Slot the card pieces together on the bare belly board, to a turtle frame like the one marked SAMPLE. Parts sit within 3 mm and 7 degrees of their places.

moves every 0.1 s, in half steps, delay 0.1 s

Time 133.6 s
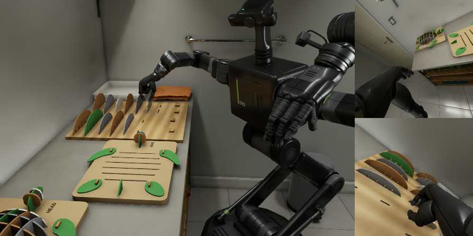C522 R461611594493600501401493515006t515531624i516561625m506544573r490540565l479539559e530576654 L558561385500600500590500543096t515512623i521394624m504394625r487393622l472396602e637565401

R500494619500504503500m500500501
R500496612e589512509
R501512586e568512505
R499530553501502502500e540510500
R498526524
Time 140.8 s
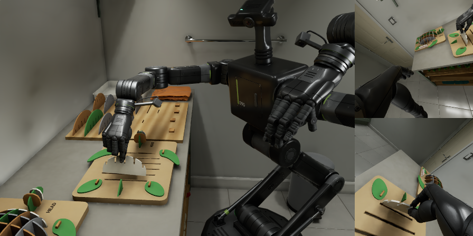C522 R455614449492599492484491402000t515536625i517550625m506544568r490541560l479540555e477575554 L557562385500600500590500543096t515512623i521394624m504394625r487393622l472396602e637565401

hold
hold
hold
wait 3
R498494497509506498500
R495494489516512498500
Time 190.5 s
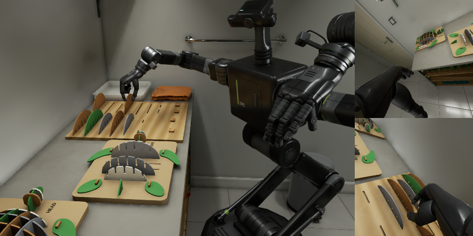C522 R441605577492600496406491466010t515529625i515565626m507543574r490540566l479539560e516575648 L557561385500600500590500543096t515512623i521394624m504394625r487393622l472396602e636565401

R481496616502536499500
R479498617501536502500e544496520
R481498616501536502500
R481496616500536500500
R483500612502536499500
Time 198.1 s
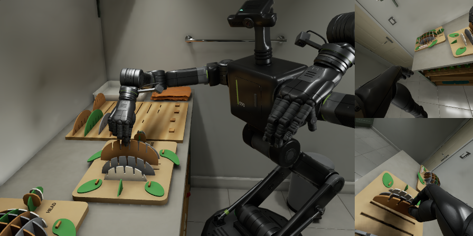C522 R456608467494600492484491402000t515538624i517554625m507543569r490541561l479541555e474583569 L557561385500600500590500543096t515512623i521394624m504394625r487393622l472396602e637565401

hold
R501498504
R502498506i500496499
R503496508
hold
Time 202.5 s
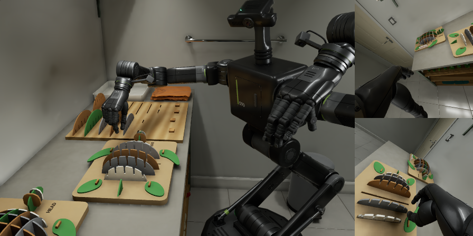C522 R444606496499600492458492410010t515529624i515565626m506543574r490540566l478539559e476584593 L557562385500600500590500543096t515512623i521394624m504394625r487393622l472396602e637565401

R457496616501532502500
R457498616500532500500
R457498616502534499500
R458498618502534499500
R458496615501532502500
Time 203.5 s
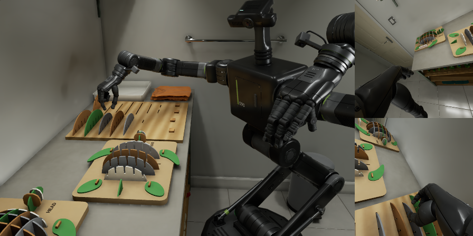C522 R423606550495600494417493444010t515529624i515565626m507543574r490540566l478539559e490581625 L557562385500600500590500543096t515512623i521394624m504394625r487393622l472396602e636565401

R458500615503532500500
R458496615501532502500
R455498615500534500500
R457498616500534500500
R457498616501532502500
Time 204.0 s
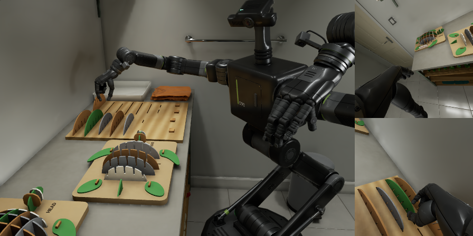C522 R412606578493600496405493469010t515529624i515565626m507543574r490540566l478539559e497580634 L557561385500600500590500543096t515512623i521394624m504394625r487393622l472396602e637565401

R457496616501532502500
R457498614501532502500
R457498614501534502500e501492502
R457498614501534502500e495490496
R455496615501534502500
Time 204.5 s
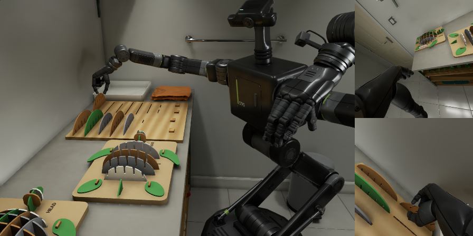C522 R401605606492600499400492496010t515529624i515565626m507543574r490540566l478539559e500579636 L557561385500600500590500543096t515512623i521394624m504394625r487393622l472396602e637565401

R459502610501532502500
R469516583501524502500
R479530553501514502500
R491526524503506500500
R499512508
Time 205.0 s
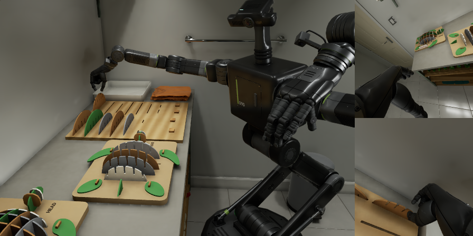C522 R392610628492600501402492517010t515529624i515565626m507543574r490540566l478539559e497579633 L557561385500600500590500543096t515512623i521394624m504394625r487393622l472396602e637565401

hold
hold
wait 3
R500498497
hold
hold
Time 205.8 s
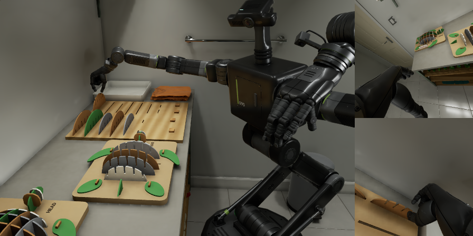C522 R392610628492600501402492517010t515529624i515565626m507543574r490540566l478539559e497579633 L557561385500600500590500543096t515512623i521394624m504394625r487393622l472396602e637565401

hold
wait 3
R502510499498502501500t500505500i500494500
R502522499
R501532502t500505500i501493500
R501530502t500505500i501493500
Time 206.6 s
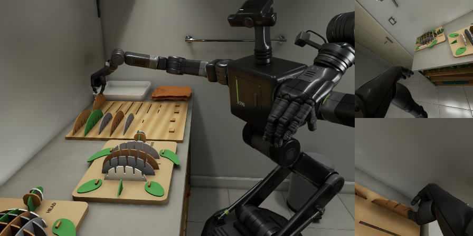C522 R392614627491600501402491518003t515533624i516559626m507543574r490540566l478539559e497580634 L557561385500600500590500543096t515512623i521394624m504394625r487393622l472396602e637565401

R501522502t500504500i501494500
R502512499t500504500i501493499
R502504499t500505500
Rt500501499i500498499
Rt501504498i501495498m500500499r500500499l501500499
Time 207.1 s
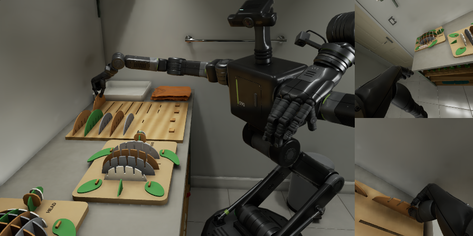C522 R392618627491600501402491518000t515537625i517553626m507543574r490540566l478539559e498581634 L557561385500600500590500543096t515512623i521394624m504394625r487393622l472396602e637565401

Rm500500497r500500497l501500498
Rt501505499l501500497
R500494500m500500497r500500497
R500472500
R502444499t500504499m500500498r500501498l500501498
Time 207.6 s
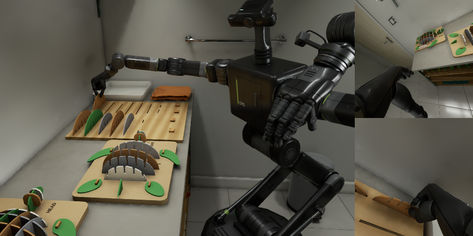C522 R392617627491600501402491518000t515537624i517553625m507543571r490540563l479539556e498581634 L557561385500600500590500543096t515512623i521394624m504394625r487393622l472396602e637565401

R508416487498496501500
R515404469500490500500
R526414441500482500500
R537434416501474502500e507482510
R544462398501470502500
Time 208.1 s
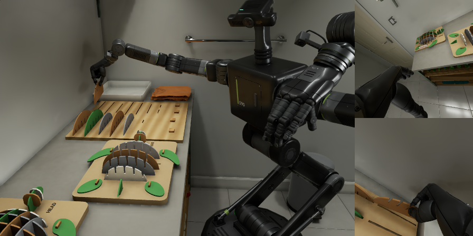C522 R396599619491600500401491510000t515537624i517553625m507543569r490541561l479540555e497577633 L557561385500600500590500543096t515512623i521394624m504394625r487393622l472396602e637565401

R546480394500468500500
R547490388500466500500
R547492388500466500500
R547492388500466500500
R547492388500468500500
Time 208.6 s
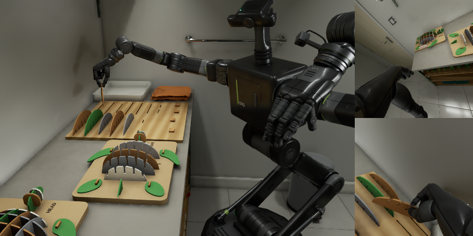C522 R407594593490599498402490482000t515537624i517553625m507543569r490541561l479540555e499577635 L557561385500600500590500543096t515512623i521394624m504394625r487393622l472396602e637565401

R547492388500466500500
R547492388500466500500e481494481
R548492390500466500500
R548490390500468500500
R548492390500466500500
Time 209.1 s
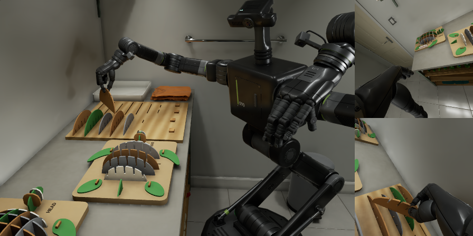C522 R418593565490599496411489455000t515537624i517553625m507543569r490541561l479540555e495577632 L557562385500600500590500543096t515512623i521394624m504394625r487393622l472396602e636565401

R547492388500466500500
R545492390500466500500
R547490388501468502500t501505499i500496499m500501499
R547490391501468502500
R547490391500466500500e465494439
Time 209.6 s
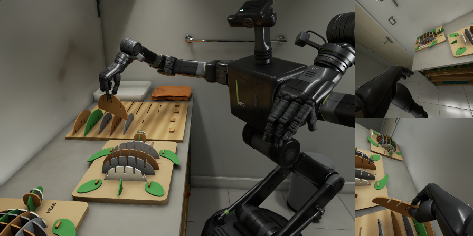C522 R431591535491599495429490430000t515538624i516553626m507544568r490541561l479540555e485578618 L557561385500600500590500543096t515512623i521394624m504394625r487393622l472396602e637565401

R547490391500466500500e467492438
R547490391500468500500e467492432
R548492393500468500500e469496424
R547490391498468501500e473494423
R548490393500466503500
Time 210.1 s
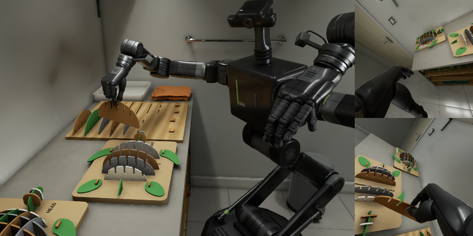C522 R441589510492599493450490414000t515538625i516553626m507544568r490541561l479540555e479576604 L557561385500600500590500543096t515512623i521394624m504394625r487393622l472396602e637565401

R546494394501468502500
R548502393501468502500
R544518398500470500500
R539548414498472501500
R529574434498480501500
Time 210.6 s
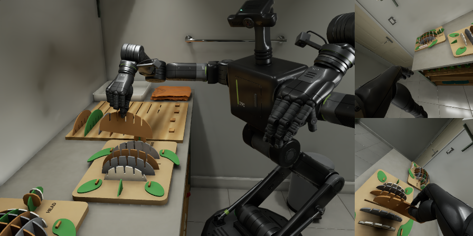C522 R453591483493600492475491404000t515538625i516553626m507544568r490541561l479540555e474576583 L557562385500600500590500543096t515512623i521394624m504394625r487393622l472396602e637565401

R519584461498488501500
R510572483498494501500e502534496
R503542498
R501516502
hold
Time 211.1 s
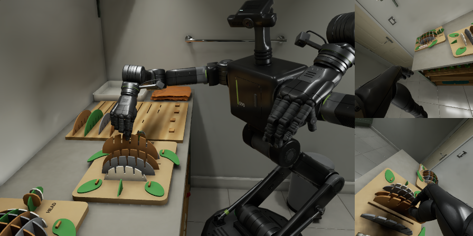C522 R456607476493599491483490402000t515538625i516553626m507544568r490541561l479540555e474584577 L557562385500600500590500543096t515512623i521394624m504394625r487393622l472396602e637565401

hold
hold
hold
hold
R499496506
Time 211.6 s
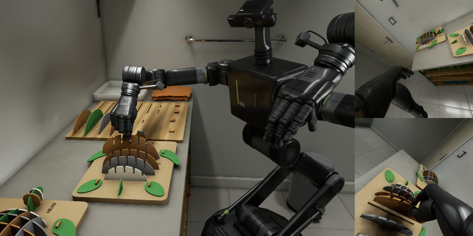C522 R456607475493599491483490402000t515538625i516553626m507544568r490541561l479540555e474584577 L557562385500600500590500543096t515512623i521394624m504394625r487393622l472396602e637565401

R500496507
hold
hold
hold
hold
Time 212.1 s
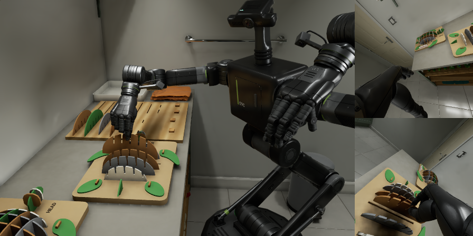C522 R456607476493599491483490402000t515538625i516553626m507544568r490541561l479540555e474584578 L557562385500600500590500543096t515512623i521394624m504394625r487393622l472396602e637565401

hold
hold
R504508502502498496500
R507518502502496493500
R505522504502496493500
R502518503
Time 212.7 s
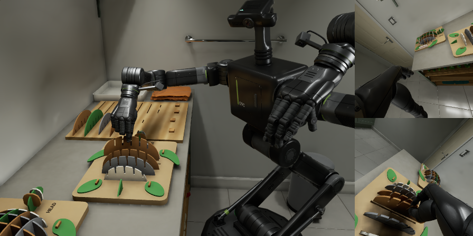C522 R457610476497600493484492402000t515538625i516553626m507544568r490541561l479540555e474586577 L557562385500600500590500543096t515512623i521394624m504394625r487393622l472396602e637565401

R501514502
R501512502
R502508503
R502508503
R504506502
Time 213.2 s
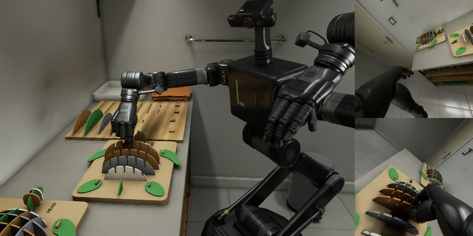C522 R457613476497600493484493402000t515538625i516553626m507544568r490541561l479540555e474588578 L557562385500600500590500543096t515512623i521394624m504394625r487393622l472396602e637565401

R506504501
R502506503499500496500
R497510502498500491500
R492514503498500491500
R495514504
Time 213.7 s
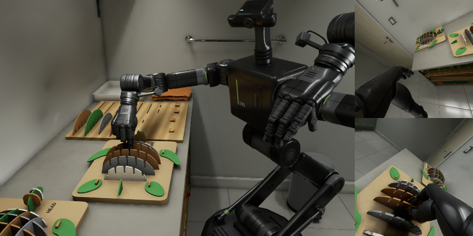C522 R457616476501600492484493402000t515538625i516553626m507544568r490541561l479540555e475589578 L557562385500600500590500543096t515512623i521394624m504394625r487393622l472396602e637565401

hold
hold
R501500502
hold
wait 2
Rt500502499i500497499
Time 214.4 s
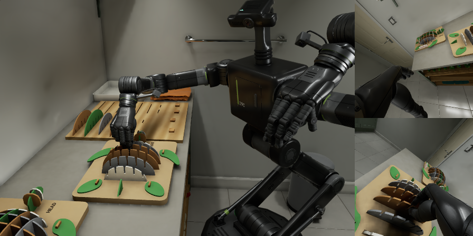C522 R457617476502600492484493402000t515538625i516553626m507544568r490541561l479540555e475590578 L557562385500600500590500543096t515512623i521394624m504394625r487393622l472396602e637565401

R500502503t500499500i500499500
R500500503i500501500
Rt500498500i500502500
R501496502t500498500i500503500
R501490502t500497500i499503500
R502470503t500492500i499509500m500500502r500500502l500500502
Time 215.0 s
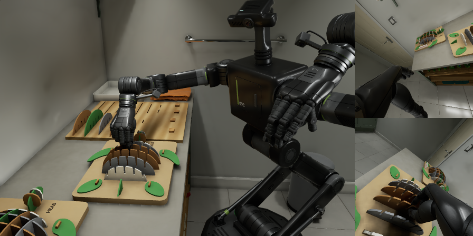C522 R456618476502600492484493402000t515535625i516556626m507544568r490541561l479540555e475590578 L557562385500600500590500543096t515512623i521394624m504394625r487393622l472396602e637565401

R500450507499502498500t500493500i499509500m500499503l500499503
R497442527500514500500t500496500m500499504r500499503
R494452549500526500500t500499500m500499503r500500502l500499503
R490472567500534500500m500500502r500500502e502480560
R490494574500536500500m499500502r500500502
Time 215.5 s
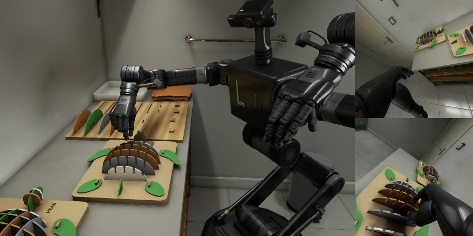C522 R455607484501600492470493405010t515529625i515565626m507543573r490541565l478539559e475585584 L557562385500600500590500543096t515512623i521394624m504394625r487393622l472396602e637565401

R488506575501538502500
R488508575501540502500
R488506575500540500500
R491506576502538499500
R490506577502538499500i500500499
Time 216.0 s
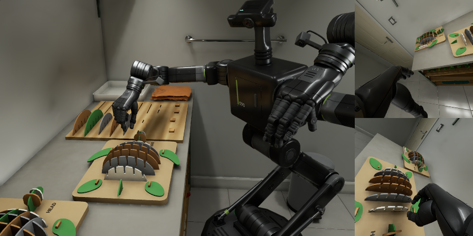C522 R452609500498600492443493418010t515529625i515565626m506543574r491540566l478539559e477585598 L557562385500600500590500543096t515512623i521394624m504394625r487393622l472396602e637565401

R488506575501540502500
R488508575501540502500
R488508575501538502500e521492549
R488506575502538499500
R488506575500540500500
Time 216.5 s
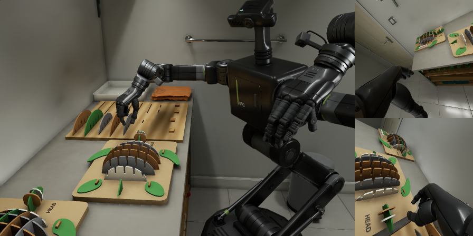C522 R449611519495600494419493441010t515529625i516565625m506543574r491540566l478539559e482585611 L557562385500600500590500543096t515512623i521394624m504394625r487393622l472396602e637565401

R491508576503540500500
R490508577503540500500
R490506574501538502500
R490506574500538500500
R487506574501538502500
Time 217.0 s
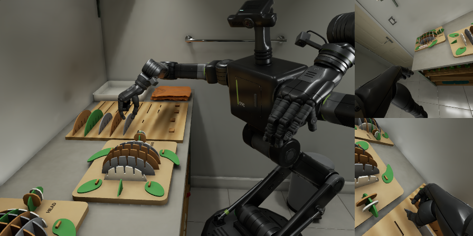C522 R446613539493600497404492475010t515529625i516565625m506543574r491540566l478539559e489584623 L557562385500600500590500543096t515512623i521394624m504394625r487393622l472396602e637565401

R487506574503540500500
R487508574503540500500
R488508575500540500500e523490528
R489508573500536500500
R490504564501532502500
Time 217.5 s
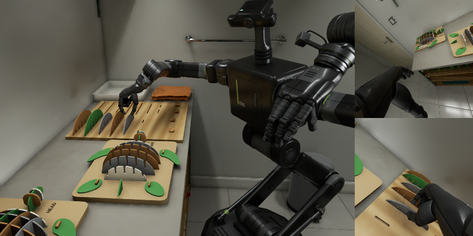C522 R443615555492600500400492505010t515529625i516565625m506543574r491540566l478539559e493583629 L557561385500600500590500543096t515512623i521394624m504394625r487393622l472396602e637565401

R494504542503522500500
hold
hold
hold
hold
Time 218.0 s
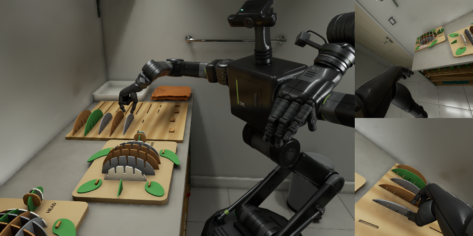C522 R442616562492600502402492517010t515529625i516565625m506543574r491540566l478539559e496582632 L557562385500600500590500543096t515512623i521394624m504394625r487393622l472396602e637565401

hold
R502500499
hold
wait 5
R498512501498500501500t500506500i500497501
R498526501
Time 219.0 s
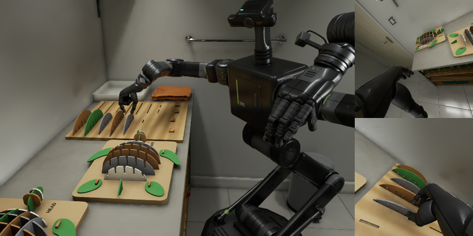C522 R442616562492600502402492517010t515529625i516565625m506543574r491540566l478539559e495582631 L557561385500600500590500543096t515512623i521394624m504394625r487393622l472396602e637565401

R500534503i500496500
R501530502t500505500i501493500
R501524502t500505500i501493500
R501516502t500505500i501494500
Rt500505500i501493499
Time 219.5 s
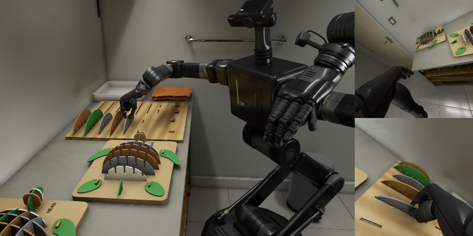C522 R442624562492600501402491517000t515538625i517556626m506543574r491540566l478539559e496584632 L557561385500600500590500543096t515512623i521394624m504394625r487393622l472396602e637565401

Rt500503499i500496499
Rt500504498i500494498m500500498r500500499l501500499
Rm501500497r500500497l501500498
Rt501507498i501494498m501500497l501500497
R500494500t501506499m500500497r500500497
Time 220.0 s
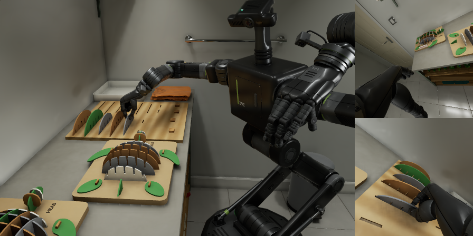C522 R442624562491600501402491517000t515538624i516554626m506543572r491540564l479539558e496584632 L557561385500600500590500543096t515512623i521394624m504394625r487393622l472396602e637565401

R500474500
R500448497m500500498r499501498l500501499
R501424482
R502416459e462480458
R500432426
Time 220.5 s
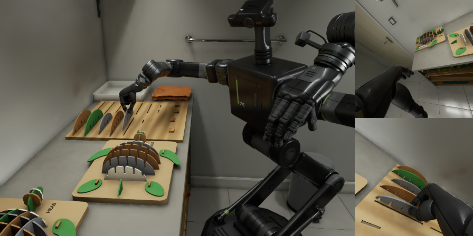C522 R442611558491600501402491517000t515539625i516554626m506543569r490541561l479540556e492582628 L557561385500600500590500543096t515512623i521394624m504394625r487393622l472396602e637565401

R501458400
R502478384
R502482384e444492390
R503484383e453470393
R503486383498500501500e464448397
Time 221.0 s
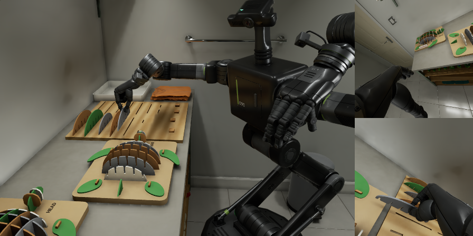C522 R442605534492600501402492517000t515539625i516554626m506543569r490541561l479540556e480581608 L557562385500600500590500543096t515512623i521394624m504394625r487393622l472396602e637565401

R505484385e475438402
R503484386e482450394
R503484386e489468387
R502486384e497464385
R503484386e507464391
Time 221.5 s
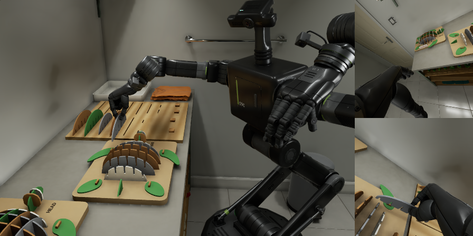C522 R443601502492600501402492517000t515539625i516554626m506543569r490541561l479540556e474567576 L557562385500600500590500543096t515512623i521394624m504394625r487393622l472396602e637565401

R504484388e514472391
R503486389
R501490397
R502508422
R503526453
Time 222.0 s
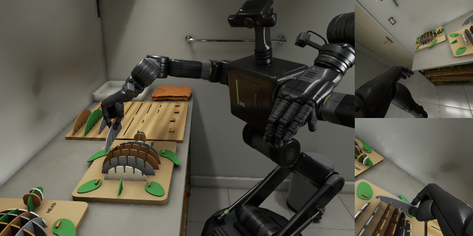C522 R443599477492600501402492517000t515539625i516554626m506543569r490541561l479540556e478563553 L557562385500600500590500543096t515512623i521394624m504394625r487393622l472396602e637565401

R500526483
hold
hold
R502498503
hold
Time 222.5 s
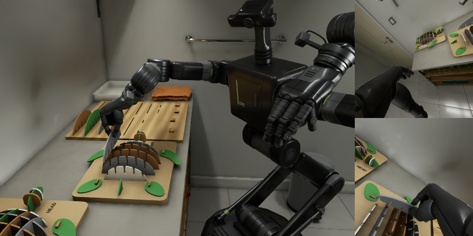C522 R443603473491600501402491517000t515539625i516554626m506543569r490541561l479540556e480566547 L557561385500600500590500543096t515512623i521394624m504394625r487393622l472396602e637565401

hold
hold
R501496504
Rt500507498m500501499l500500499
hold
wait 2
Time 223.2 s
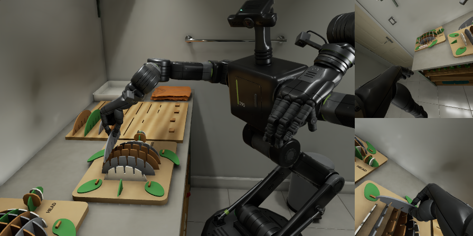C522 R444603473491600501402491517000t515539625i516554626m506544568r490541561l478540555e479566548 L557562385500600500590500543096t515512623i521394624m504394625r487393622l472396602e637565401

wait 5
R504504505499502496500
R504510505498504494500
R502514506
R501516504499502498500
R501522504
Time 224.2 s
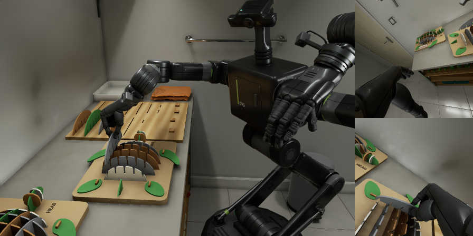C522 R444605473494600500402494519000t515539625i516554626m506544568r490541561l478540555e479567548 L557562385500600500590500543096t515512623i521394624m504394625r487393622l472396602e637565401

R501526502
R501528502
R501526502e500508500
R502524503
R501524504
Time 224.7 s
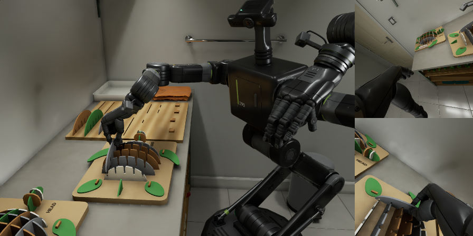C522 R444612473494600500402494519000t515539625i516554626m506544568r490541561l478540555e479570548 L557562385500600500590500543096t515512623i521394624m504394625r487393622l472396602e637565401

R501524502
R501524502
R501526502
R502528503
R501518504
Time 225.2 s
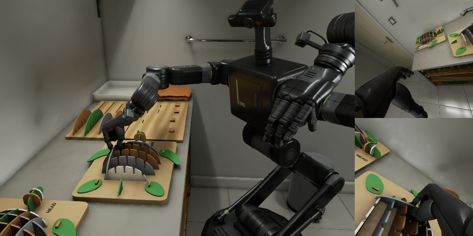C522 R444619473494600500402494519000t515539625i516554626m506544568r490541561l478540555e479573548 L557562385500600500590500543096t515512623i521394624m504394625r487393622l472396602e637565401

hold
hold
R501500502
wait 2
Rt501503499i501497499
R501502502t501500500i500499500
Rt500499500i500501500
